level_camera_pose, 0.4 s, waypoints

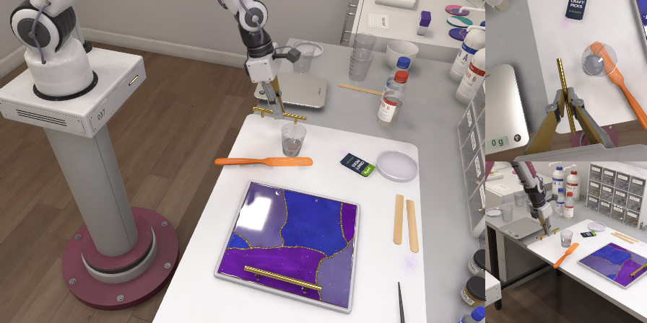R 110 650 862, 31 95 -10, -29 0 -96, 8. Camera 721, 1 70 71, 100 -2 0
R528663465531595490471500404008

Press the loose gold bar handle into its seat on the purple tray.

R530646448531595490471500404000
